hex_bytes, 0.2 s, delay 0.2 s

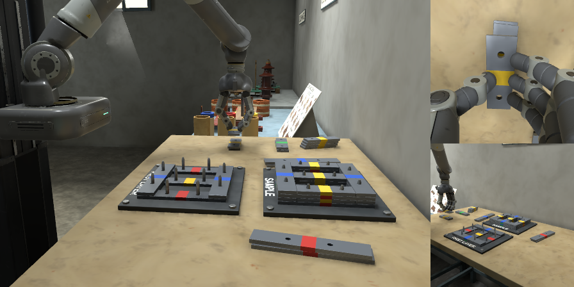R 68 249 1306, 0 100 0, 100 0 -7, 15, tips 0 -20 176, 30 18 178, 0 18 179, -30 19 178. Base. Camera 334, 0 24 97, 100 1 0

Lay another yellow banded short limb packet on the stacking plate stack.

5FE7187EF7F6800587FED800800800800800800800800800800800800800800800
